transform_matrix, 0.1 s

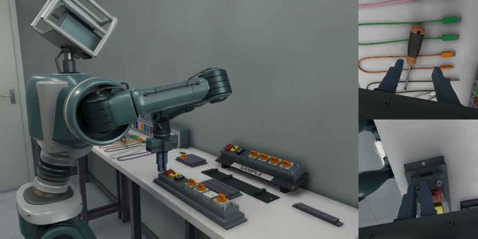R 320 -69 911, -1 0 -100, 100 0 -1, 8. L 460 590 963, 1 -1 -100, 96 -29 1, 50. Base. Camera -197 -939 1288, 56 81 -18, 82 -57 -1
right matrix: -0.003 1.000 -0.013 0.320 1.000 0.003 0.000 -0.069 0.000 -0.013 -1.000 0.911; gripper: 0.008
left matrix: 0.285 0.958 0.012 0.460 0.958 -0.285 -0.007 0.590 -0.004 0.013 -1.000 0.963; gripper: 0.050
base: 0.000 0.000 0.000

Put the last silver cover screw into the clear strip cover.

right matrix: -0.003 1.000 -0.013 0.320 1.000 0.003 0.000 -0.069 0.000 -0.013 -1.000 0.908; gripper: 0.000
left matrix: 0.287 0.958 0.013 0.460 0.958 -0.287 -0.007 0.590 -0.003 0.014 -1.000 0.963
